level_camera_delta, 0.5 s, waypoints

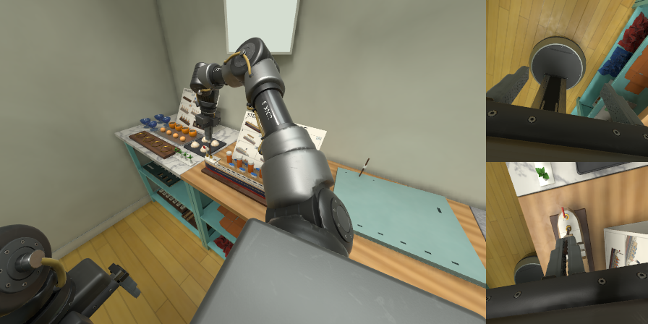R -165 355 705, -13 99 8, 58 1 81, 5. L -228 363 51, 0 100 0, 45 0 89, 110. Base. Head -63 35. Camera 552, 0 58 81, 100 0 0

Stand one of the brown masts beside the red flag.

R500505500500500500495 L500501500 B500500500
